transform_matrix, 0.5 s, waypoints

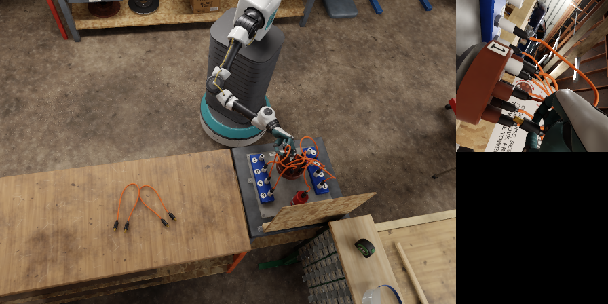R 545 -639 1023, 42 -90 -14, 90 39 19, 2, tips 18 36 105, 18 60 107, 7 45 62, -10 43 56, -22 42 51. Base. Camera 580 -1421 2387, -17 43 -89, 84 54 10
matrix: 0.115 0.900 0.421 0.545 0.204 0.394 -0.896 -0.639 -0.972 0.189 -0.138 1.023; gripper: 0.002; thumb: 0.018 0.036 0.105; index: 0.018 0.060 0.107; middle: 0.007 0.045 0.062; ring: -0.010 0.043 0.056; little: -0.022 0.042 0.051
base: 0.000 0.000 0.000

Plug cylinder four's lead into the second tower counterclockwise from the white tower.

matrix: -0.031 0.917 0.398 0.546 0.127 0.399 -0.908 -0.638 -0.991 0.022 -0.128 1.013; gripper: 0.000; thumb: 0.023 0.062 0.089; index: 0.026 0.030 0.080; middle: 0.007 0.044 0.063; little: -0.021 0.041 0.052
base: 0.000 0.000 -0.001
